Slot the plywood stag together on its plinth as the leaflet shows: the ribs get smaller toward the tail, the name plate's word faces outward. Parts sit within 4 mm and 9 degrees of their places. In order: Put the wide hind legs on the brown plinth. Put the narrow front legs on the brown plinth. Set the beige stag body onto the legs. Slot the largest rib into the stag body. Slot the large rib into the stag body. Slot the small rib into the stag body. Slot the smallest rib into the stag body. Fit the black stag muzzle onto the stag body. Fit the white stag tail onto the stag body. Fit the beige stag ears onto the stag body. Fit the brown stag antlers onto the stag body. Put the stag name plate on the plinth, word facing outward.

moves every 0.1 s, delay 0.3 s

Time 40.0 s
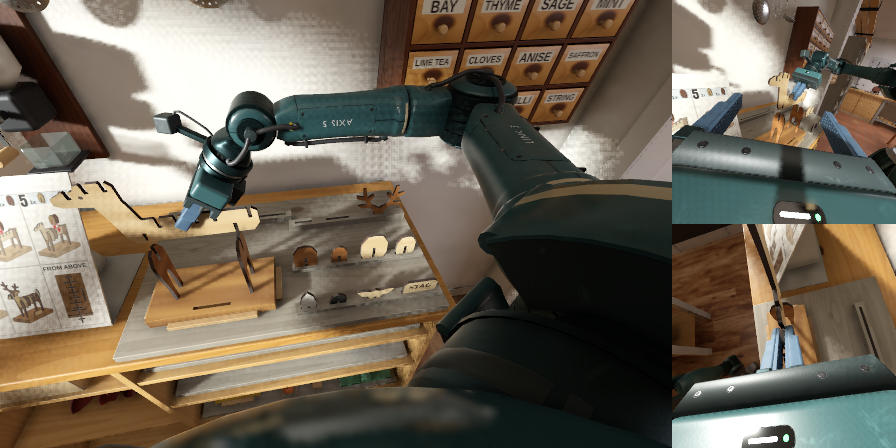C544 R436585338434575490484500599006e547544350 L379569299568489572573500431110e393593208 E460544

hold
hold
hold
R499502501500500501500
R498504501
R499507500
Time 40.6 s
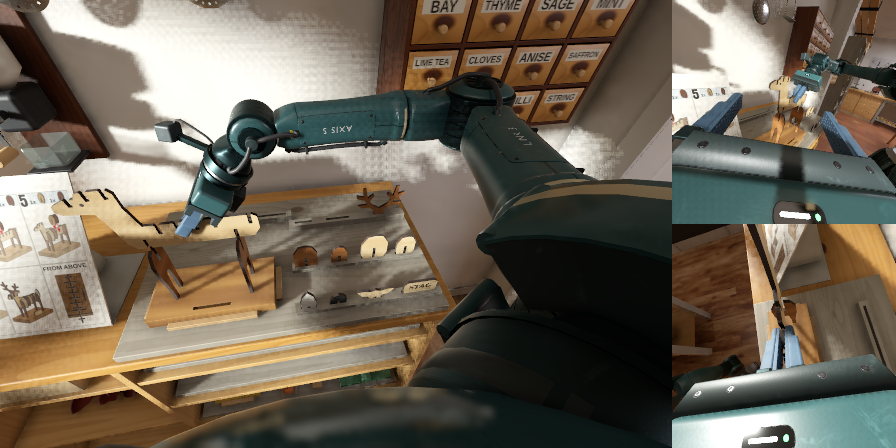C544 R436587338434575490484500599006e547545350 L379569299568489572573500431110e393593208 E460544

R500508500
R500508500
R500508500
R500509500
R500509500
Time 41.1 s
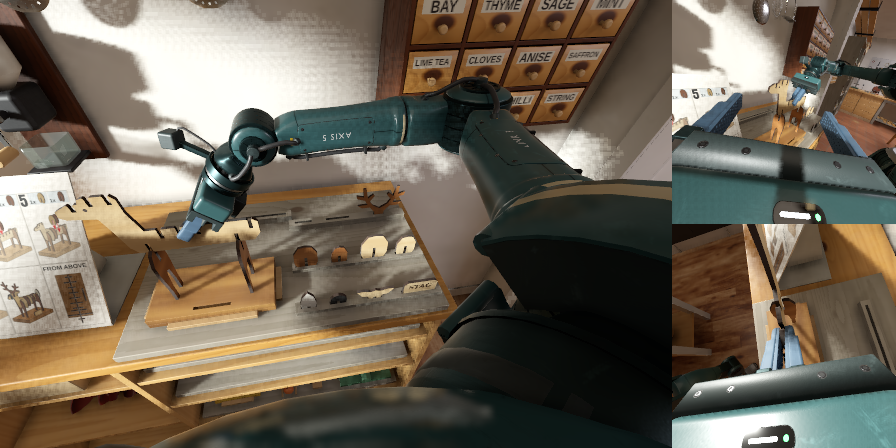C544 R435590338434574490484500599006e546546350 L379569299568490572573500431110e393593208 E460544

R500507500
R500505500
hold
hold
R500500500
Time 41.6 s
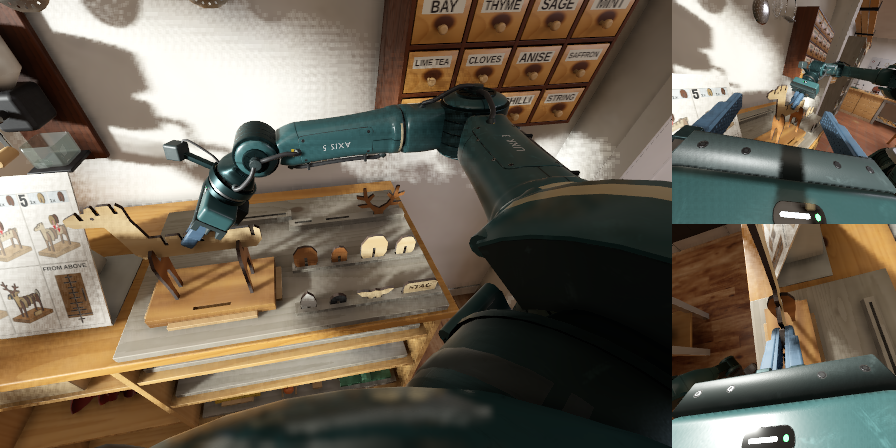C544 R435595338434574490484500599006e546548350 L379569299568490572573500431110e393593208 E460544

hold
R500501500
R500506500
R500512500
R500515500e499503500
R500514500
R500510500
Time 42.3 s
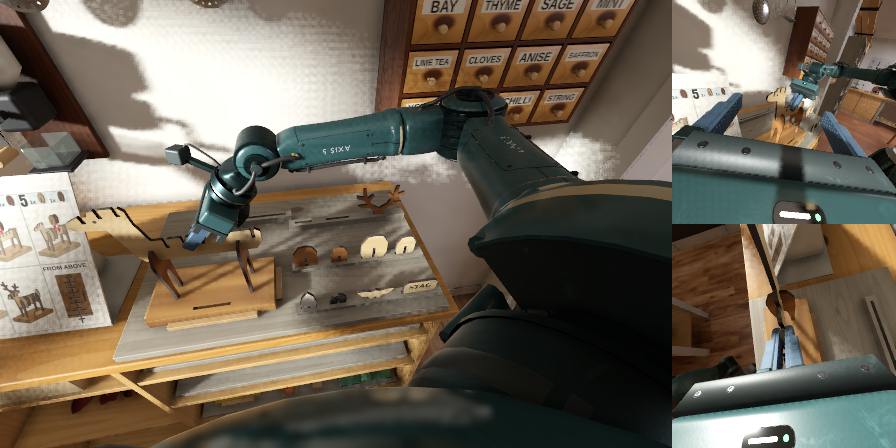C544 R435597338434574490484500599006e546549350 L379569299568490572573500431110e393593208 E460544

R500506500500500500510
hold
hold
hold
hold
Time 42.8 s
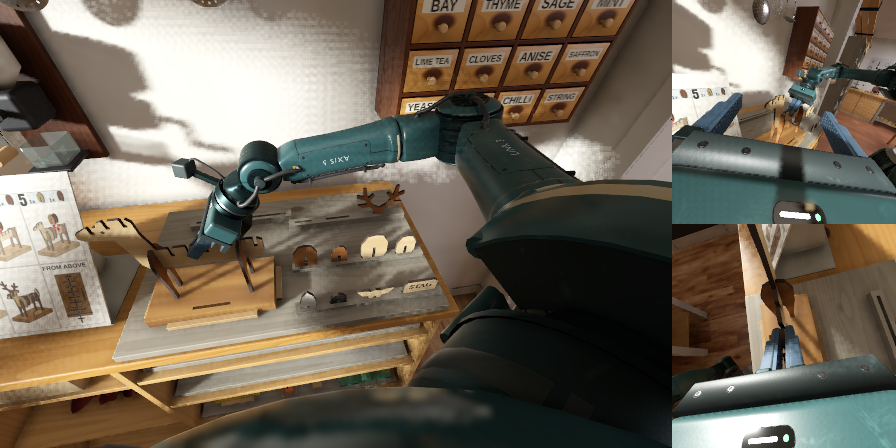C544 R435602338434574490484500599011e546550350 L379568299568489572573500431110e393593208 E460544

hold
R501498500
R502495500
R504490501
R505487501
R507483501
R509480501
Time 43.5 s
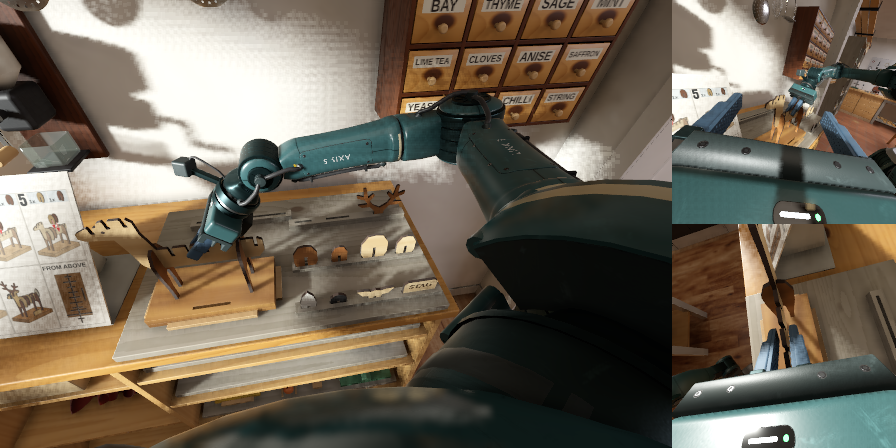C544 R436601338434574490484500599016e546550349 L379568299568490572573500431110e393593208 E460544

R516480504500500501500
R524483506500500502505
R536490509500500502500
R546495512500500502500
R552501514499500502500
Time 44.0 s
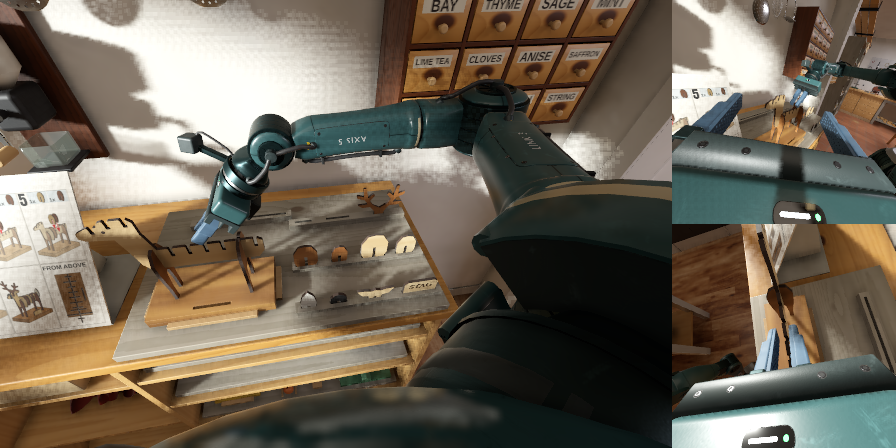C544 R442591339433574490485499599016e552546349 L379568299568489572573500431110e393593208 E460544

R554505514499500502500
R553508514499500502500
R553510514499499502500
R553511515499499502500
R553512515500500502500
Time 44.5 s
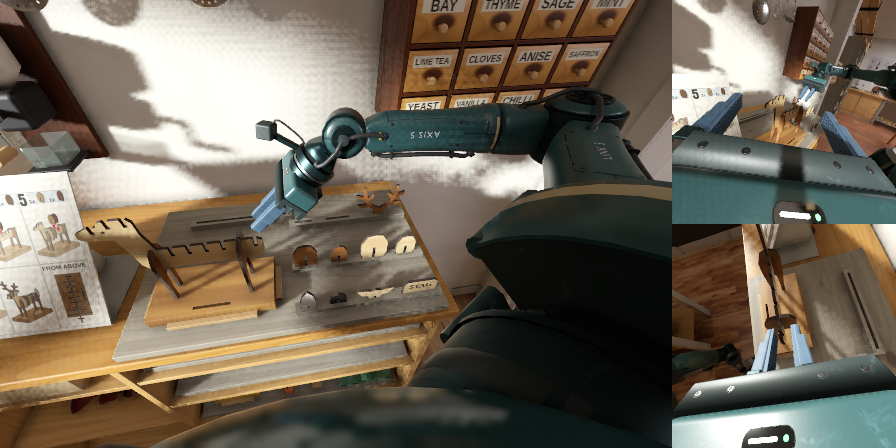C544 R467591346430571490485499599021e577546341 L379568299568489572573500431110e393593208 E460544

R553513515500500502500
R553515515500500502500
R552516515500500502500
R550517514499500502500e517496478
R544516512499499502500e512499483
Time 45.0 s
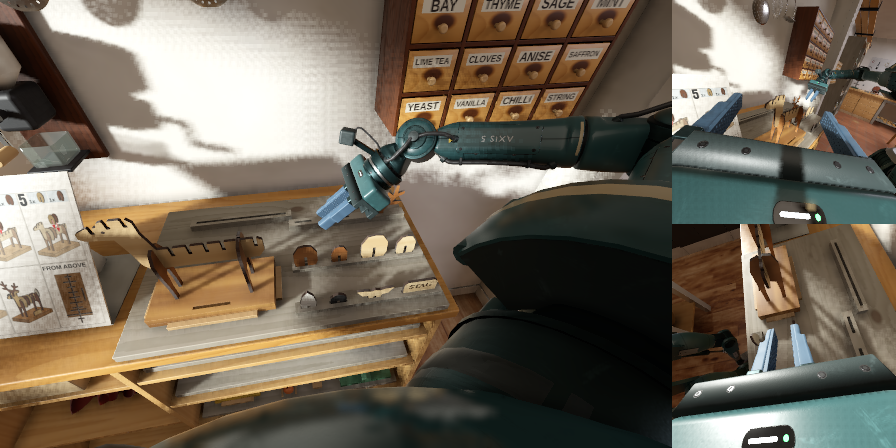C544 R495597353427568489485499599021e598544324 L379568299568489572573500431110e393593208 E460544

R537516511500499502500e508500489
R528516508e504500495
R519516505500500501500e502501498
R510514503
R503511501
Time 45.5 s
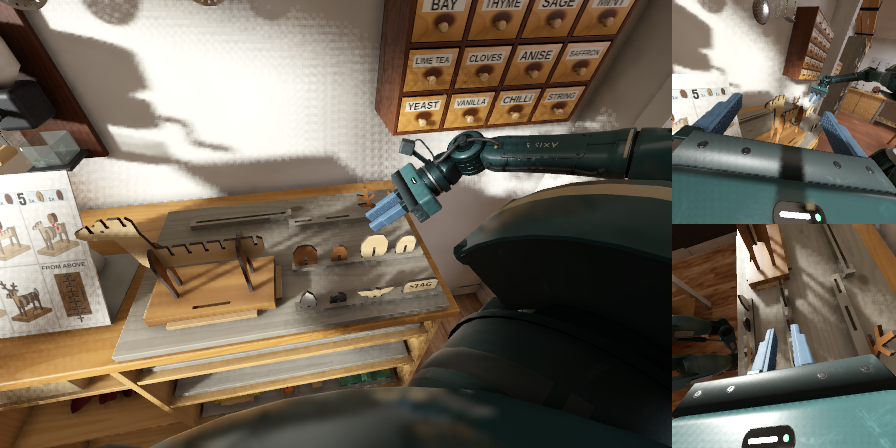C544 R519605359425565489485500599021e606541313 L378568299568490572573500431110e393593208 E460544

R500506500
R500503500
hold
hold
hold
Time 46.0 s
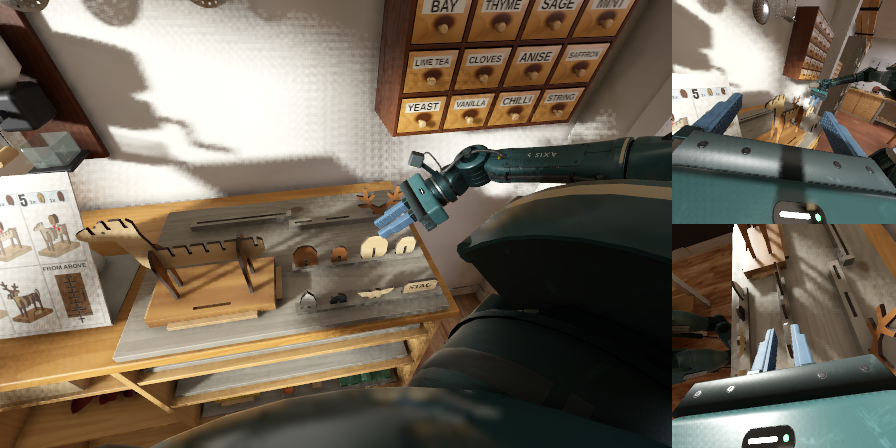C544 R523611360424564488484500599021e606542314 L379569299568490572573500431110e393593208 E460544

R500508501
R501516502
R501519501
R501516501
R500510500
R500505500
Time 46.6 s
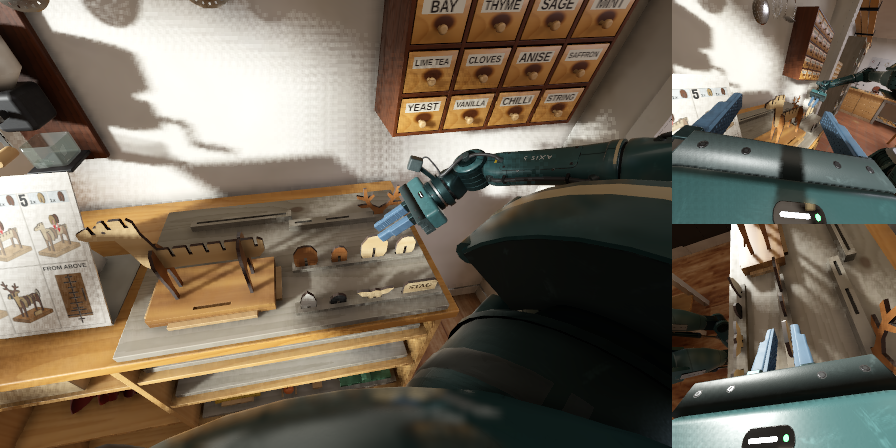C544 R523614361424564488484500599021e605543315 L379568299568489572573500431110e393593208 E460544

hold
hold
R500500500500500500480
hold
hold
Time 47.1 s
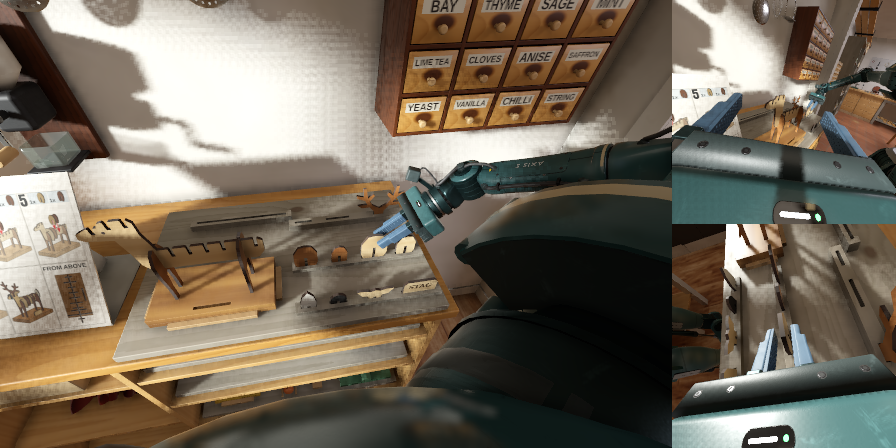C544 R523619361424564488484500599021e603543317 L379568299568490572573500431110e393593208 E460544

hold
hold
hold
R500497500
R500494500
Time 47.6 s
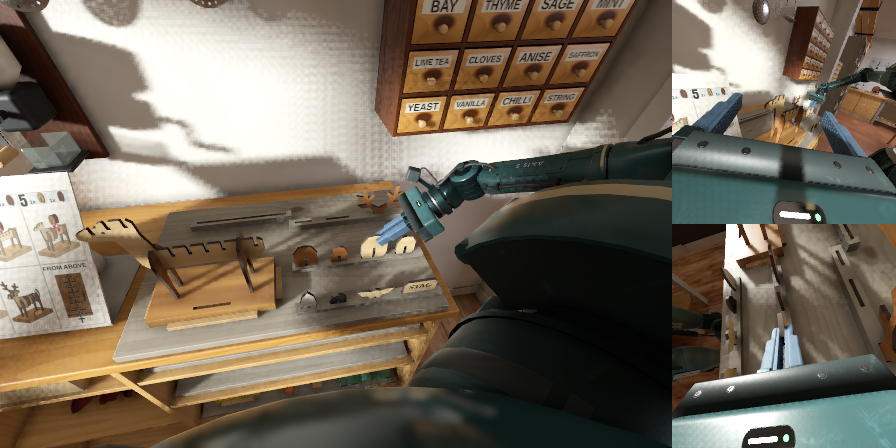C544 R523619361424564488484500599005e603543317 L379568299568490572573500431110e393593208 E460544

R500490500
R499487501500501500500
R492486504500507499500
R483486506500514500500
R473484508500518500500
R467483509500518500500
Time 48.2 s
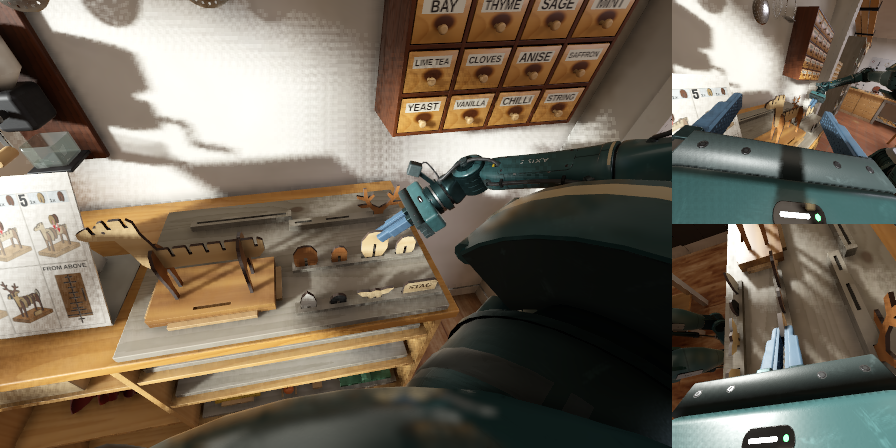C544 R523615361424564489485499599005e604543316 L379568299568490572573500431110e393593208 E460544

R464483507500516500500
R465485505500514500500
R466485503500513500500
R468486501500513501500
R469487499500512501500
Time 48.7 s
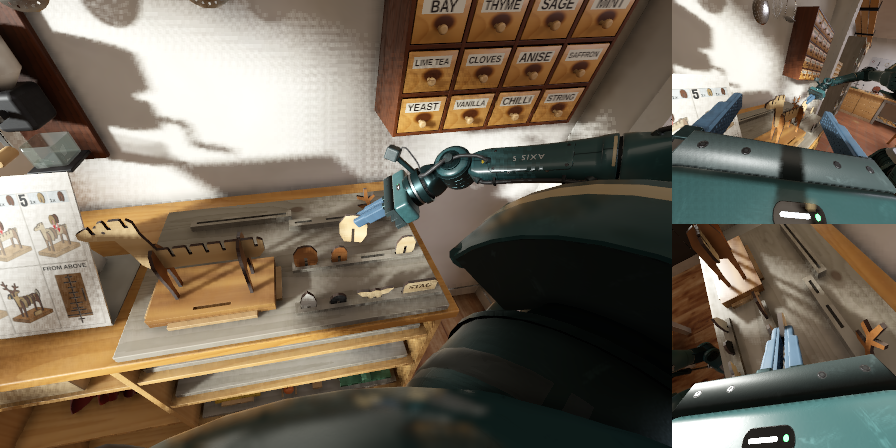C544 R509607365425565510513499599005e604541316 L379569299568489572573500431110e393593208 E460544

R469487499499512500500
R466486498499514500500
R463485497500515500500
R460483495501517500500
R456481493501518500500
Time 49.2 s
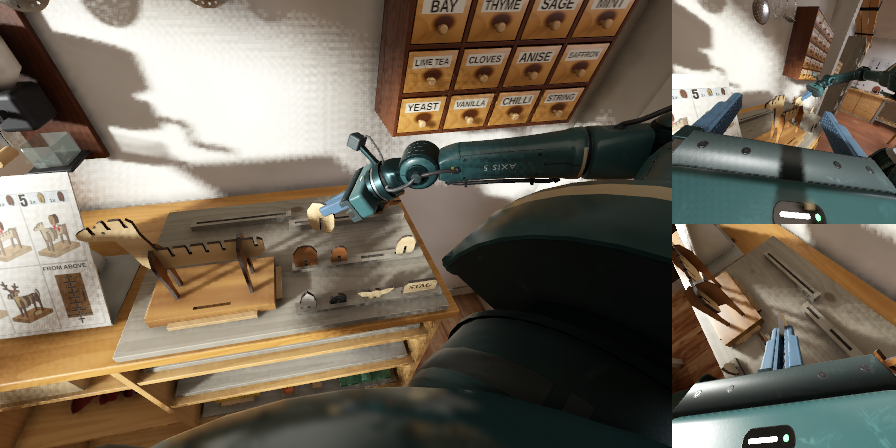C544 R492600366428565526534500594005e598544324 L379568299568490572573500431110e393593208 E460544

R454481490500519500500
R455481487500519500500
R457482484500519500500e429511528
R457483482500519500500e422506522
R457483479501519500500e415504513
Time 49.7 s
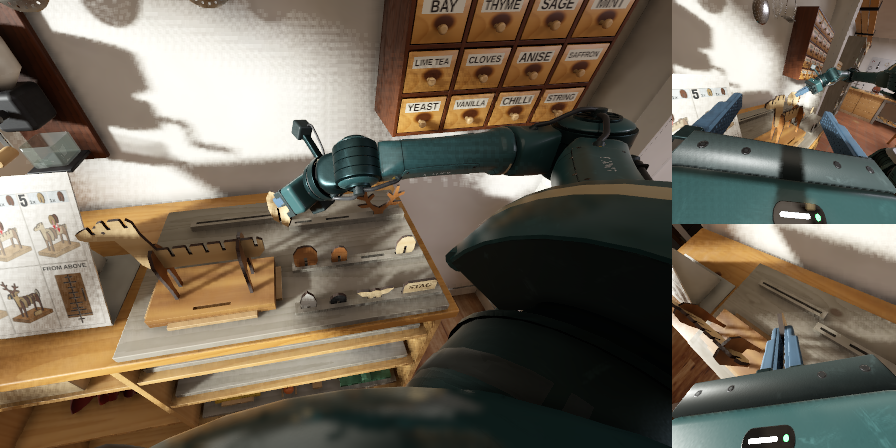C544 R470591362440565547561499580005e578552340 L379568299568490572573500431110e393593208 E460544

R459484476500519500500e416502504
R460485474500519500500e417492496
R462487472500519500500e421477489
R466489472500518500500e429469483
R472492474500518500500e440470479
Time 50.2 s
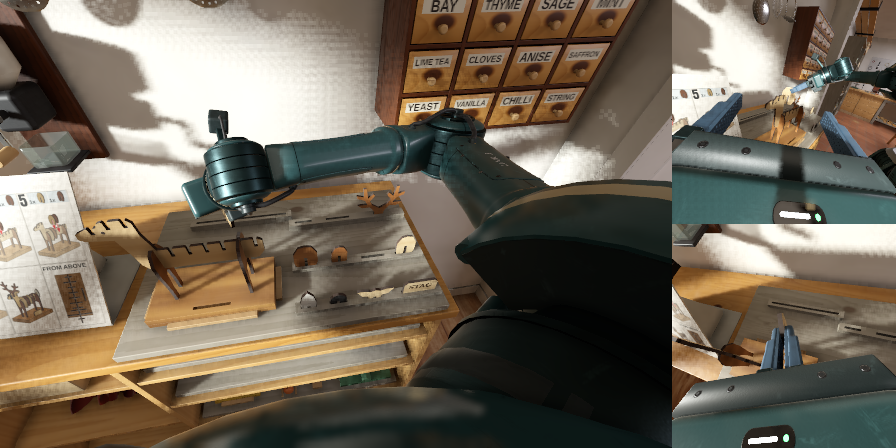C544 R449583353456564563582500557005e537556349 L379568299568490572573500431110e393593208 E460544

R478496477500517500500e451476477 Le500500500
R484500481500514500500e463482479
R490505487500509500500e475490484
R496508494500504500500e490493493
R499508499e496494497
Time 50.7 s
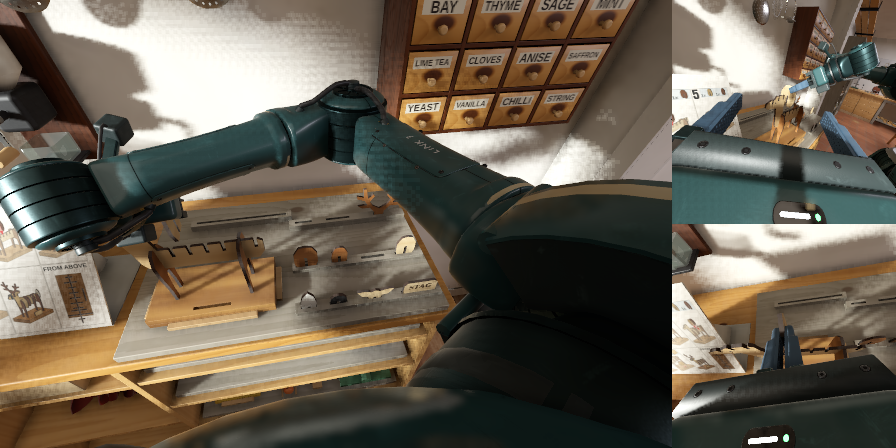C544 R430577338482564575597500524005e502543340 L379569299568489572573500431110e393593208 E460544

R500505501e501493500
hold
hold
hold
hold
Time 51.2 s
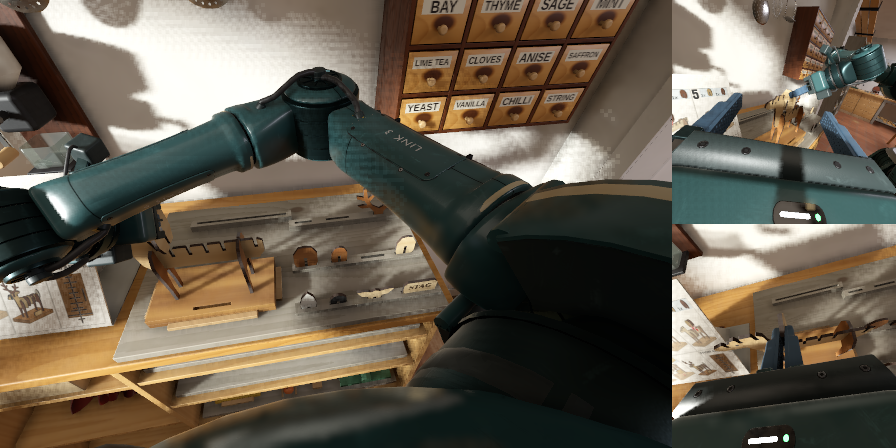C544 R427580335488564576599500515005e495538336 L379569299568490572573500431110e393594208 E460544

hold
R500502499
R500504499500500499500e499495499
R500507499e498493498
R500507500e498494498
R500509500e498496498
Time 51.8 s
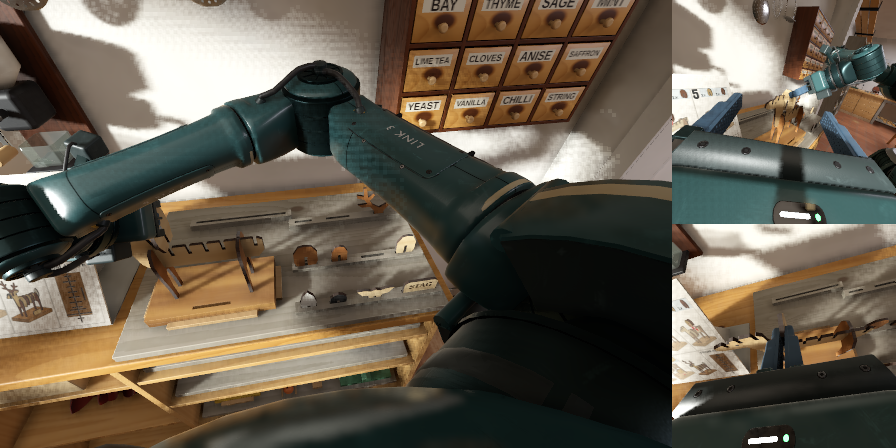C544 R427579335488564576599500515005e495538336 L379568299568490572573500431110e393593208 E460544

R500509500e498496498
R500510500e498496498
R500509499e498496498
R500507500e498496498
R500506500e498496498
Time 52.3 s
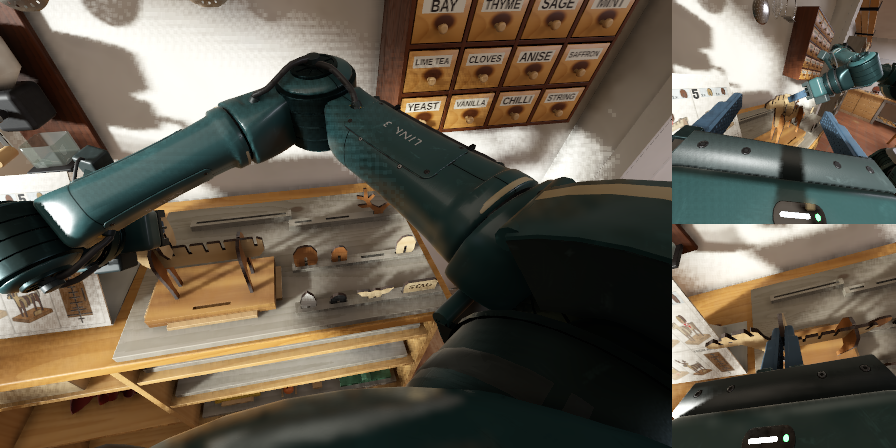C544 R427584335489564576599499515005e494535335 L379568299568490572573500431110e393593208 E460544

hold
hold
hold
R500504500
R500509500
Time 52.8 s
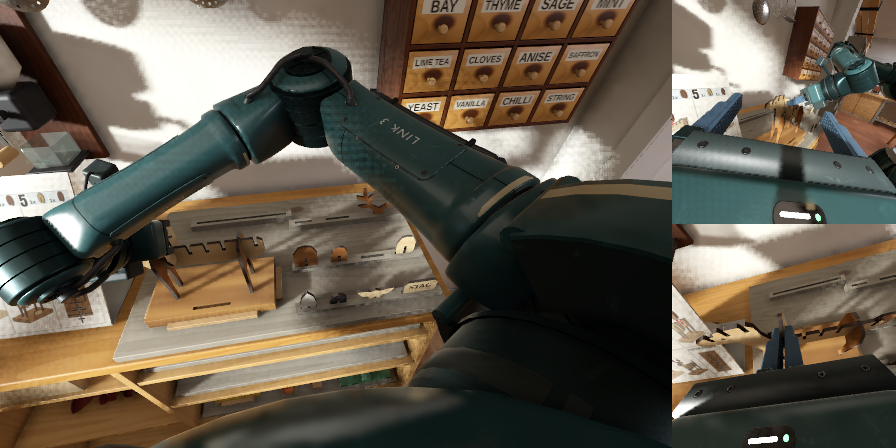C544 R427587335489564576599499516005e493533334 L379569299568489572573500431110e393593208 E460544

R500511500
R500510500
R500508500
R500506500
hold
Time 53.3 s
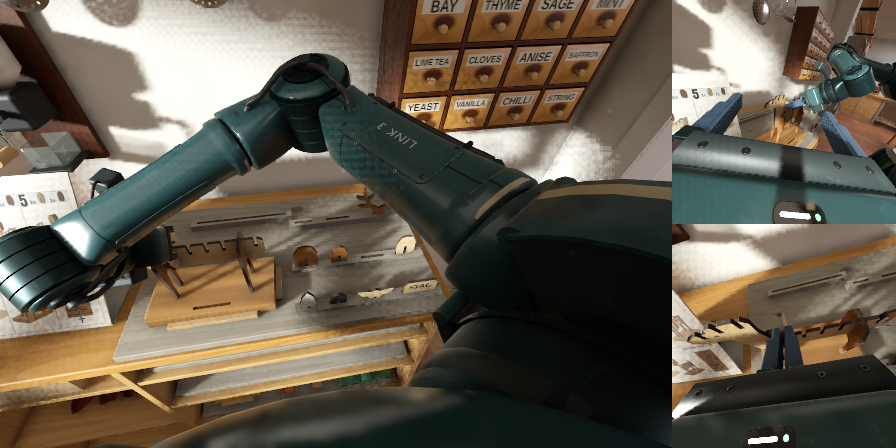C544 R427591335489564576599499516005e493535334 L379569299568490572573500431110e393593208 E460544

hold
hold
R500507500
R500513500
R500512500
R499506500500500500510
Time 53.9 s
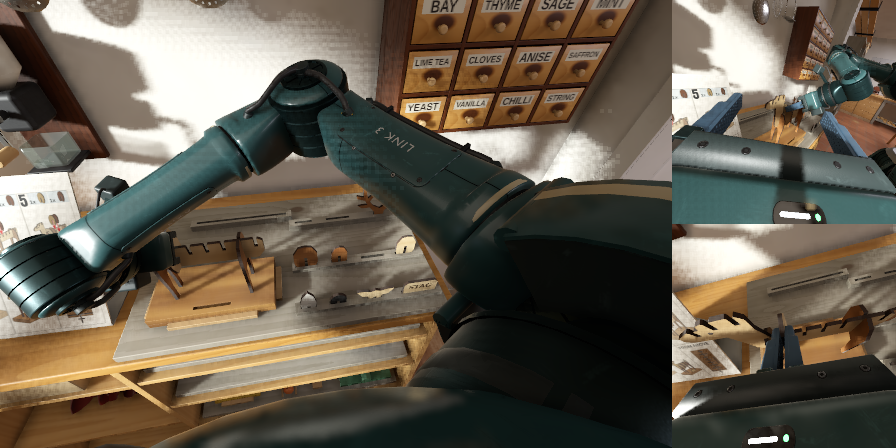C544 R427593335488564576599499516005e493536334 L379569299568490572573500431110e393593208 E460544

R500502499500500500508
hold
R500500500
hold
hold
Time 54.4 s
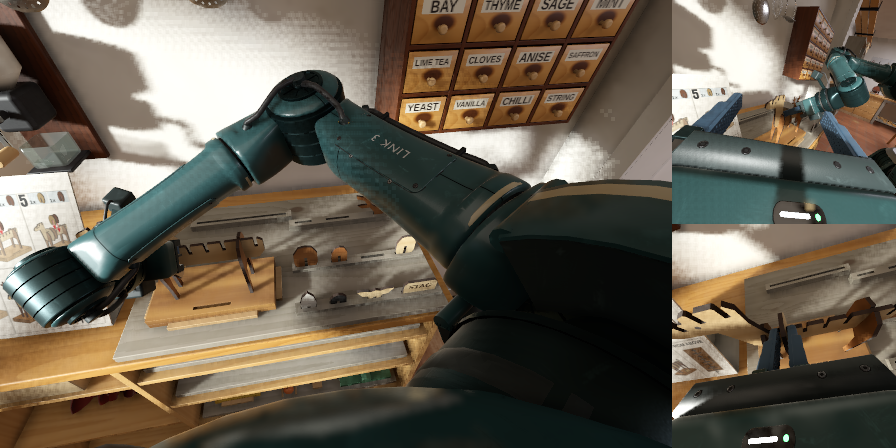C544 R427597335489564576599499515013e492539333 L379569299568490572573500431110e393593208 E460544

hold
R500497499
R501493497
R501487494
R502483493500499500500
R504484498500492500500
R508489505500486500507
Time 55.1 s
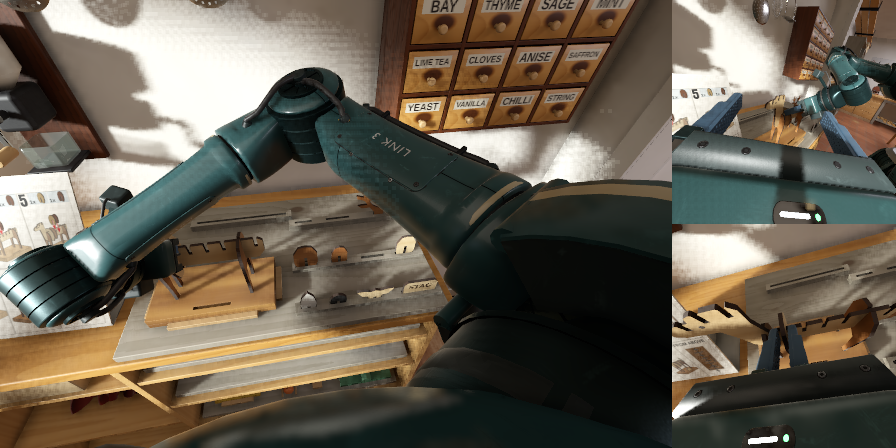C544 R427595334489564576599499516013e492538333 L379569299568490572573500431110e393593208 E460544

R512493512500482500500
R516495515500481500500
R520496518500482500500
R523498519500482500500e554491520
R526500519500482500500e559493517
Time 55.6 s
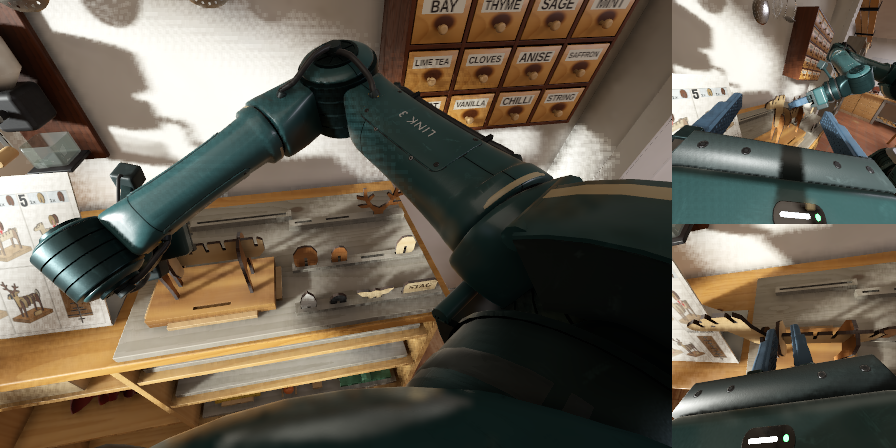C544 R431589335473564572593499536020e501533339 L379569299568489572573500431110e393593208 E460544

R527501518499482500500e563497513
R528503517499482500500e564502508
R528505516500481500500e566506503
R529507514500481500500e565507497
R529509513500482500500e562507492
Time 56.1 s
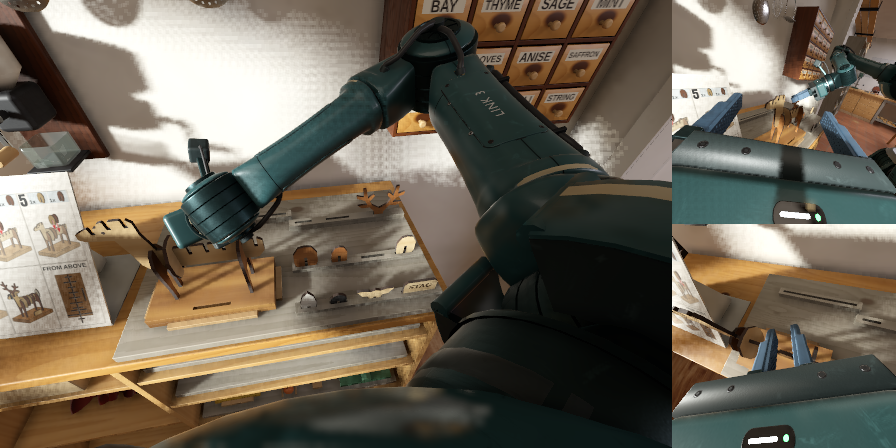C544 R444588345451564559577499564020e529529348 L379568299568489572573500431110e393593208 E460544

R529510511500482500500e560511488
R529512510499481500500e557518483
R529514508499481500500e552519480
R529515508500482500500e546518479
R527514506500483500500e534512481
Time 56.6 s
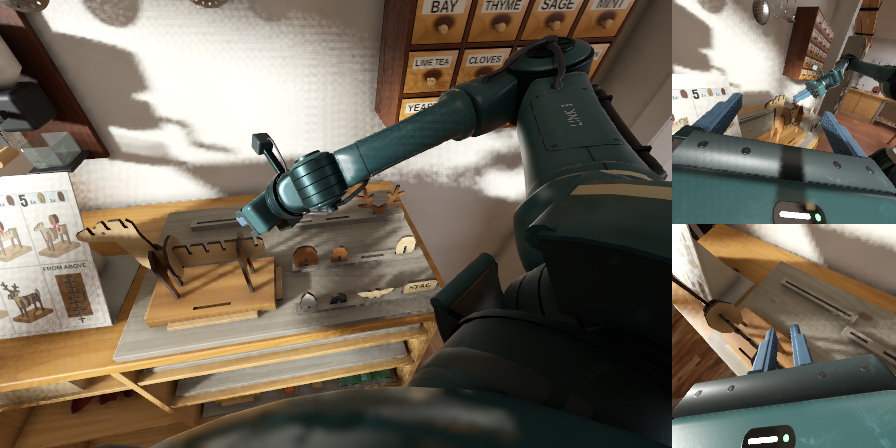C544 R460593352434564539551499586020e563534346 L378569299568489572573500431110e393594208 E460544

R525515504500484500500
R521515503501484500500
R518514502501485500500
R517514500500485500500
R516514499500484500500e507508495
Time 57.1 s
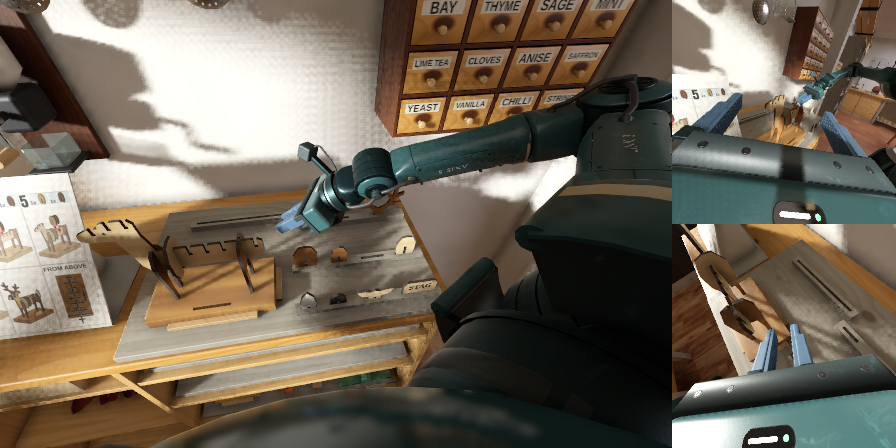C544 R474601355426565517522500598020e584541336 L378569299568490572573500431110e393593208 E460544

R514514498500483500500e504510497 Le499501500
R511514497500484500500
R508514497500487500500
R504513498501492501500
R502511499
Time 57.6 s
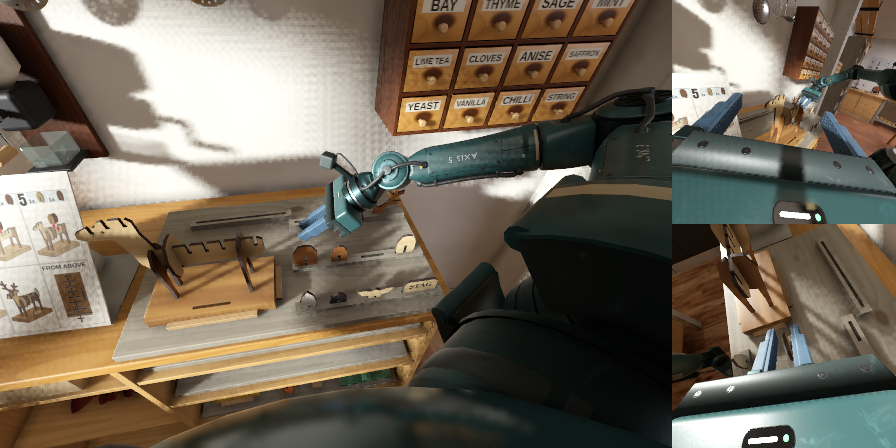C544 R483608355424565496494500600020e589544332 L379568299568490572573500431110e393593208 E460544

R501506500500499500500
R500502500
hold
hold
hold
